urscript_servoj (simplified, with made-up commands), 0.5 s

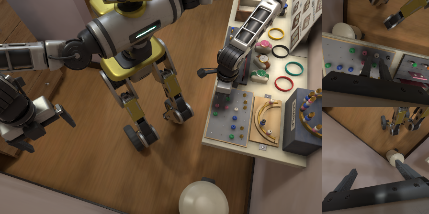R joints 36 116 -8 120 -56 104 -155, 252 -392 271, 0 0 -100, 0 100 0, 110. L joints 112 43 -121 126 -86 68 -64, 343 156 49, 0 0 -100, -63 78 0, 21. Torso joints 354. Base. Camera 627 -238 812, -43 20 -88, 56 82 -9
right: servoj([0.6222, 2.0167, -0.1382, 2.0992, -0.9786, 1.8079, -2.7140])
right: rq_move(0)
left: servoj([1.9510, 0.7561, -2.1112, 2.2000, -1.5009, 1.1933, -1.1085])
left: rq_move(206)
set_torso([0.354])
set_base([0.000, 0.000, 0.0000])

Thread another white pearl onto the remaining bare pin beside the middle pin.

left: servoj([1.9392, 0.7531, -2.1230, 2.2198, -1.5254, 1.1788, -1.0816])
